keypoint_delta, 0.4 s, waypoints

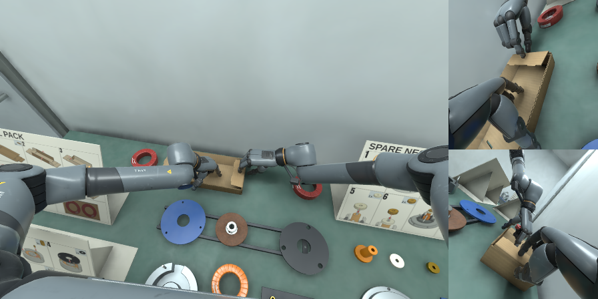R 82 657 412, -44 89 8, -88 -45 15, 12, tips 17 26 124, 25 66 125, 6 44 74, -13 40 67. L -69 696 394, -12 99 -11, -73 -16 -66, 71, tips 15 12 122, 29 -107 123, 6 -44 75, -13 -40 67. Base. Head 6 52. Camera 719, 0 79 62, 100 0 0

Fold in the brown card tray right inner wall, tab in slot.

R484508506534509493531517494t500500499i500502500m500500500r500500500 L502511503490493490495502496t501501500i501494496m500500500r500500500 B500500500 E499499
